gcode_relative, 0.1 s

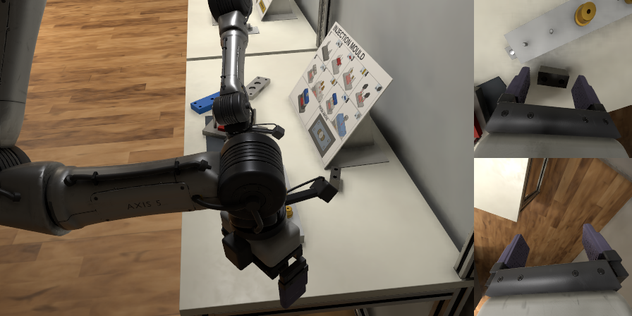R 308 -429 275, 9 4 -100, 71 -70 3, 94. L 247 53 62, 27 -10 -96, -38 -93 -1, 74. Base. Camera 327 -777 738, -11 78 -61, 99 11 -4

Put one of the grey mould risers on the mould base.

T2 G91 G1 X0.5 Y-0.1 Z-6.1
